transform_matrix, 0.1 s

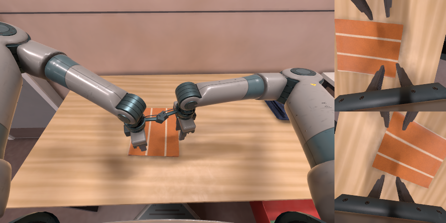R 461 -60 879, 8 2 -100, 97 25 8, 41. L 409 109 879, 8 1 -100, -97 -24 -8, 41. Base. Head 0 50. Camera 133 0 1434, 64 0 -77, 0 -100 0
right matrix: -0.246 0.966 0.077 0.461 0.969 0.245 0.018 -0.060 -0.001 0.079 -0.997 0.879; gripper: 0.041
left matrix: 0.243 -0.967 0.078 0.409 -0.970 -0.243 0.015 0.109 0.005 -0.079 -0.997 0.879; gripper: 0.041
base: 0.000 0.000 0.000
head: -0.001 0.874

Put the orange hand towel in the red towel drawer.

right matrix: -0.105 0.989 0.101 0.428 0.994 0.105 0.005 -0.045 -0.006 0.101 -0.995 0.864
left matrix: 0.107 -0.990 0.097 0.406 -0.994 -0.106 0.007 0.134 0.004 -0.097 -0.995 0.865
